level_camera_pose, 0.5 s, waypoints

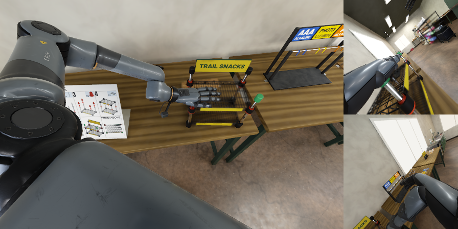R 583 259 97, -42 37 83, 89 -1 46, 96, tips 17 -13 122, 29 106 123, 6 107 125, -18 107 121. L 123 584 410, 48 87 10, -87 48 -11, 28, tips 57 -103 74, 33 -143 97, 6 -153 102, -22 -144 97. Base. Camera 782, 0 85 53, 100 0 0
R646565274458537583589499546096t500500500i500500500m500500500r500500500 L531646352548587510413548489028t500500500i500500500m500500500r500500500 B500500500

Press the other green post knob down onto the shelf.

Ri500499501r500499501 L531652353547588508413548489029m500500499
